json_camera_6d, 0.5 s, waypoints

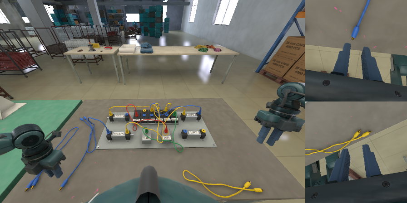R 460 161 415, -10 94 34, 96 18 -21, 24. L -395 293 413, -2 89 45, 99 7 -8, 21. Base. Head -2 39. Camera 586, 0 -78 -63
{"right": {"position": [0.460, 0.161, 0.415], "rotation": [0.258, -0.302, 0.918, 0.961, 0.175, -0.212], "gripper": 0.024}, "left": {"position": [-0.395, 0.293, 0.413], "rotation": [0.102, -0.448, 0.888, 0.995, 0.067, -0.080], "gripper": 0.021}, "base": [0.000, 0.000, 0.000], "head": [-0.029, 0.682]}

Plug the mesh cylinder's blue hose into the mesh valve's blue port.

{"right": {"position": [0.460, 0.161, 0.416], "rotation": [0.258, -0.302, 0.918, 0.961, 0.175, -0.212], "gripper": 0.024}, "left": {"position": [-0.396, 0.320, 0.431], "rotation": [0.148, -0.344, 0.927, 0.987, 0.103, -0.120], "gripper": 0.021}, "base": [0.000, 0.000, 0.000], "head": [-0.028, 0.682]}
